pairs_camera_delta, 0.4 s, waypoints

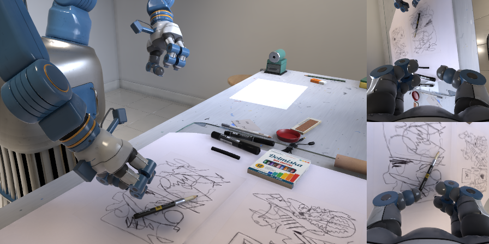R -90 106 586, 53 68 50, 74 -10 -66, 21, tips 0 -23 108, 15 21 109, -15 21 109. L -43 -136 832, 10 95 -30, -65 29 71, 27, tips 0 26 108, 15 -24 109, -15 -24 109. Camera 1169, 0 -92 -40

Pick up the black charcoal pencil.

R: position x=+21 y=+48 z=+33 rotation rx=+0.1 ry=+2.3 rz=+0.6 grip=+1 thumb thumb_x=+0 thumb_y=-1 thumb_z=+1 index index_x=+0 index_y=+0 index_z=+0 middle middle_x=+0 middle_y=+0 middle_z=+0 | L: position x=+0 y=+0 z=+0 rotation rx=+0.0 ry=-0.1 rz=+0.1 grip=+1 thumb thumb_x=+0 thumb_y=+0 thumb_z=+0 index index_x=+0 index_y=+0 index_z=+0 middle middle_x=+0 middle_y=+0 middle_z=+0
